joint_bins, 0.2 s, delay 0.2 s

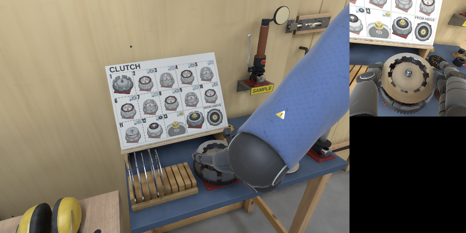R joints 118 5 -136 116 -74 -42 -56, 847 -80 106, 83 -23 -51, -22 -97 8, 138, tips 0 -75 184, 15 91 178, -15 81 182. Torso joints 603. Base. Camera 438 233 535, 80 -33 -50, -41 -91 -6

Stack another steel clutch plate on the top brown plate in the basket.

127 128 128 128 128 128 129 231 128 120 126 128 129 128 128 138 126 128 128 128 128
